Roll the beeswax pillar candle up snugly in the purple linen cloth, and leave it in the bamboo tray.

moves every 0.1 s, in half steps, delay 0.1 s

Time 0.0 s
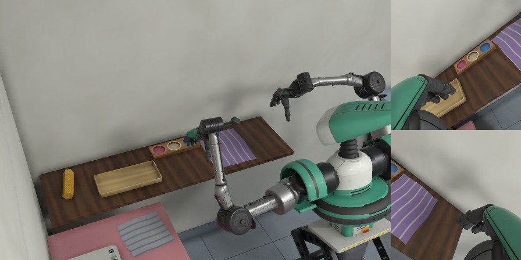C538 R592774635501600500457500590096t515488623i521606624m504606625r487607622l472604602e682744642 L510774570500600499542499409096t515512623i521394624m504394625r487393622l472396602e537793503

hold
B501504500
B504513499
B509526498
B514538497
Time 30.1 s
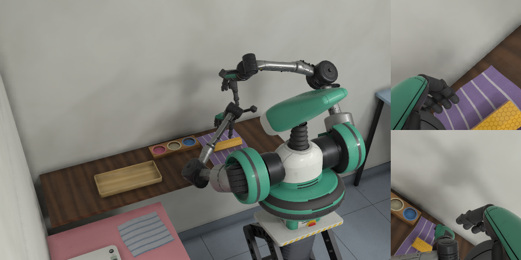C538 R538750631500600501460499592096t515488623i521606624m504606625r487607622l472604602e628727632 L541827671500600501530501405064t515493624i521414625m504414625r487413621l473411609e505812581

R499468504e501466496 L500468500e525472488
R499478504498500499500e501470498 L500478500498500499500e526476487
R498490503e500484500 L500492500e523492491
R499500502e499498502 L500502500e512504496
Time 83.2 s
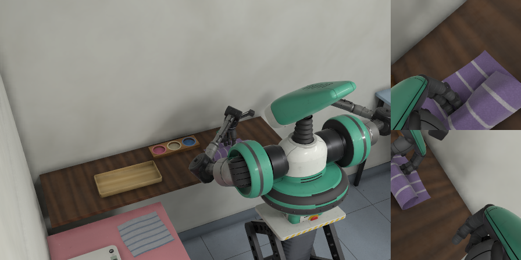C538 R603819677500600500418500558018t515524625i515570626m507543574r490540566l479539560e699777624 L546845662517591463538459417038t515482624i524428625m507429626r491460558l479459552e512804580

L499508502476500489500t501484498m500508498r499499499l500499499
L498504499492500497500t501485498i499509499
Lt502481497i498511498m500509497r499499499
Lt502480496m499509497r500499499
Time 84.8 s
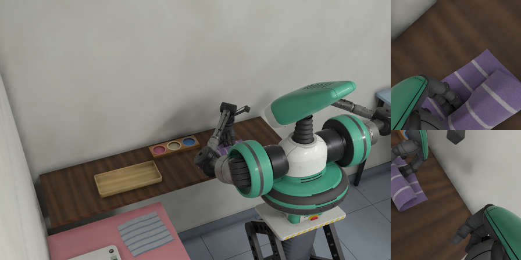C538 R603819677500600500418500558018t515524625i515570626m507543574r490540566l479539560e699776624 L546846662523584451536446424041t515482624i524426625m506426625r490459560l479459554e517800586

L501492496527500514500t500507500i500494500m500494500r500501503l500501503
L501492491539500517500t500502500i500499500
L504492488550500522500
L505496486555500526500
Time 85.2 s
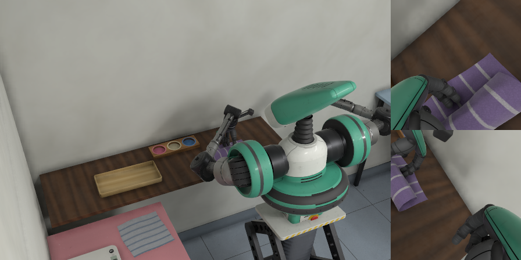C538 R603819677500600500418500558018t515524625i515570626m507543574r490540566l479539560e699776624 L546845662515593467540464416066t515494624i524413626m506413626r490460566l479461559e512804580

L507498486560500526500
L507500486560500526500e470524445
L506504487558500525500e476520450
L505506489552500524500e485520458
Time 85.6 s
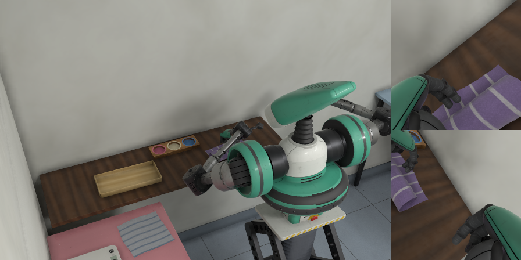C538 R603819677500600500418500558018t515524625i515570626m507543574r490540566l479539560e699777624 L547844660495600509542510410064t515493624i524414626m506413626r490460566l479461559e505811568

L506506492544500521500e494518467
L503506495531500514500
L501502498
hold
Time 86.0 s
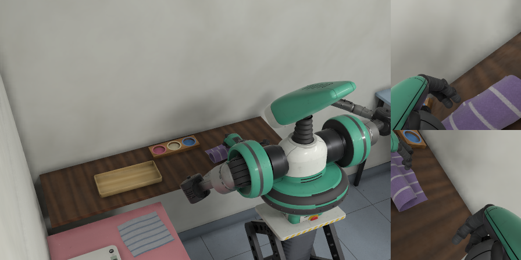C538 R603819677500600500418500558018t515524625i515570626m507543574r490540566l479539560e699777624 L547845659481590539538543418064t515493624i524414626m506413626r490460566l479461559e504814561

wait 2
Lt500499500m500501500
Lt500494500i500505500m500506500
Lt500488500i500511500m500512500
Lt500488500i500511500m500512500
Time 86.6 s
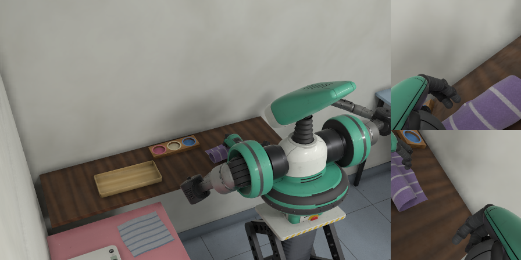C538 R603819677500600500418500558018t515524625i515570626m507543574r490540566l479539560e699777624 L547845660481590540538544419062t515492624i524415626m506415626r490460566l479461559e504814560

Lt500489500i500511500m500511500
Lt500497500i500506500
Lt500497500i500505500
hold
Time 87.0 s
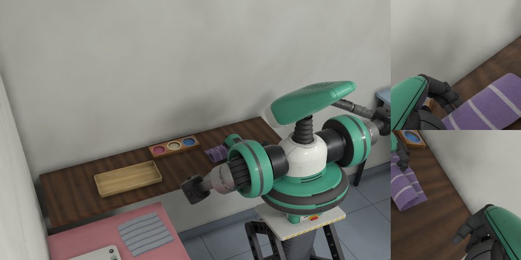C538 R603819677500600500418500558018t515524625i515570626m507543574r490540566l479539560e699777624 L547845660481590540538544419041t515483625i524427626m506428626r490460566l479461559e504814560

Lt500494499
Lt500496499m500502499
Lt501483497i499510498m500509497r500499498l500500499
Lt502472493i498516496m499514495r500500497l501500497
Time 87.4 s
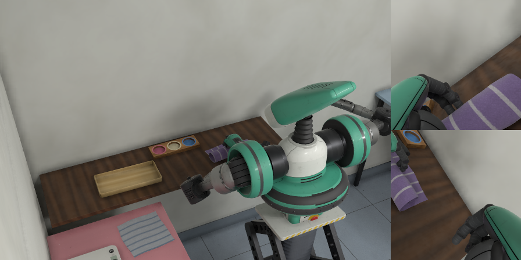C538 R603819677500600500418500558018t515524625i515570626m507543574r490540566l479539560e699777624 L547845660481590540538545419040t515483625i524427626m506428626r490460566l479461559e504814560

Lt503465490i498519495m499517494
Lt503466490r500500497l501499497
Li498518495r500500497l501499497
Lt502468492i498517496m499515495
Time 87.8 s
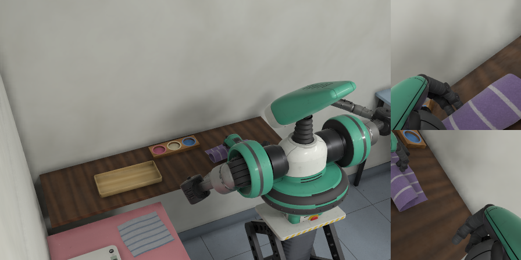C538 R603819677500600500418500558018t515524625i515570626m507543574r490540566l479539560e699777624 L547845660481590540538545419039t515483625i524429626m506430625r490460563l479461557e504814560

Lt501472494i498515497m500513496r500500497l500500498
Lt501477495i499513497m500511497l500500498
Lt501481497i499511498m500509498r500499497l500500498
L499498502491500496500t500484497i499509498m500507498l500499498
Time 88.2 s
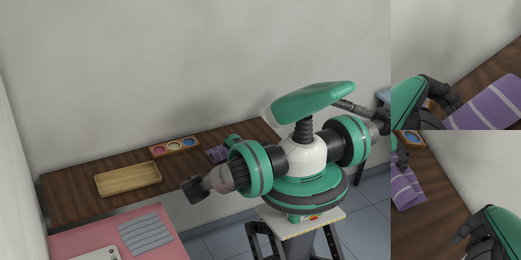C538 R603819677500600500418500558018t515524625i515570626m507543574r490540566l479539560e699777624 L547845660481590540538544419039t515484625i524429626m507430626r490460559l479460554e504814560

L497496505475500490500t500487498i499508498m500506498
L496494509459500482500t500489499i499507499r499498499
L495494511448500476500r499499500l500500501
L495496511442500475500t501484498i499509499m499507498e515472552
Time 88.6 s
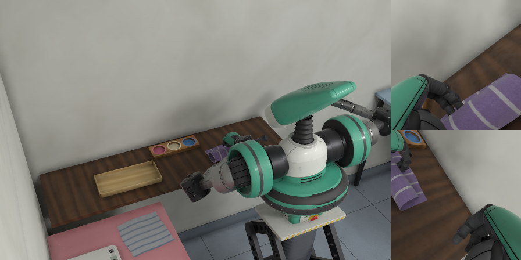C538 R603819677500600500418500558018t515524625i515570626m507543574r490540566l479539560e699777624 L547845660490597520542523412040t515485625i524430626m507430626r490458557l479459552e505812566

L496500512439500472500t501482497i499509498m499508498r500499500l500499500
L496502512439500472500t501483497r500499499l500499499
L496506512442500472500t501485498i499508498m500507498
L496506509448500474500t501486498i499507498m500506498
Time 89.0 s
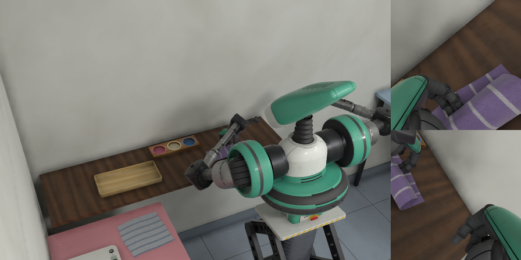C538 R603819677500600500418500558018t515524625i515570626m507543574r490540566l479539560e699777624 L546845661510597477541475413040t515484625i524430626m506430626r490457557l478458552e511805579

L497506508454500478500
L498504503470500487500
Lt501485498i499508499m499507498
Lt501482497i499509498m499508497
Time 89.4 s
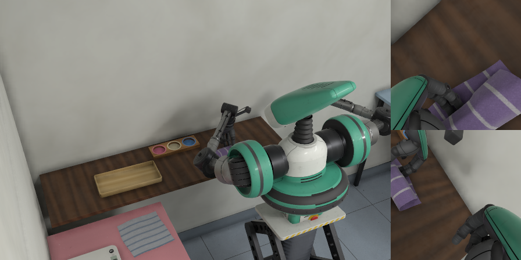C538 R603819677500600500418500558018t515524625i515570626m507543574r490540566l479539560e699777624 L546846662522585452536447423040t515484625i524429626m507430626r490457557l478458551e517801586

L500498500
L500498500500500500500t501483497
hold
Lt501482497r500499499
